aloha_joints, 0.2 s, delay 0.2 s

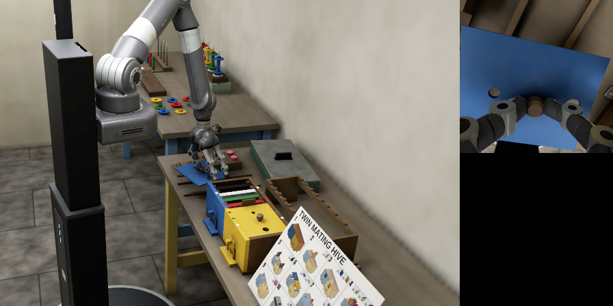R joints -38 53 -21 128 82 16 8, 424 92 110, 2 -5 -100, 28 -96 5, 15, tips 0 -22 175, 30 99 175, 0 16 178, -30 99 175. Torso joints 931. Base. Camera -470 -1529 1083, 48 76 -44, 86 -50 6
[-0.657, 0.919, -0.373, 2.241, 1.424, 0.278, 0.147, 0.10, 0.000, -0.022, 0.175, 0.030, 0.099, 0.175, 0.000, 0.016, 0.178, -0.030, 0.099, 0.175, 0.931, 0.000, 0.000, 0.000]

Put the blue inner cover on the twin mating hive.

[-0.579, 0.698, -0.348, 2.345, 1.059, 0.236, -0.314, 0.00, 0.000, 0.000, 0.165, 0.030, 0.099, 0.175, 0.000, -0.018, 0.160, -0.030, 0.099, 0.175, 0.931, 0.000, 0.000, 0.000]
